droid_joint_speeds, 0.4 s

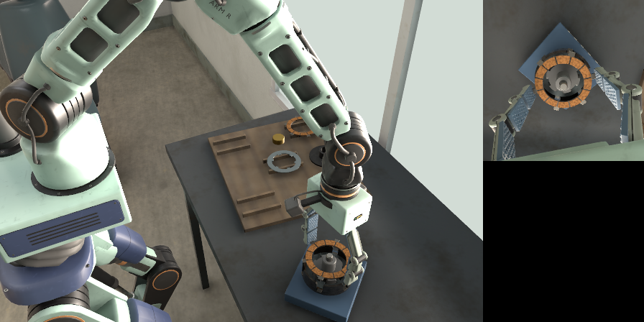R joints 42 43 10 106 -12 33 -34, 426 -265 96, -1 1 -100, -18 98 1, 102. Torso joints 349. Base. Camera 94 -702 800, 27 71 -65, 92 -39 -5

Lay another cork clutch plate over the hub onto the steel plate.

[-0.01, 0.05, -0.01, -0.01, -0.01, -0.03, 0.00, 0.28, 0.000, 0.000, 0.000, 0.000]
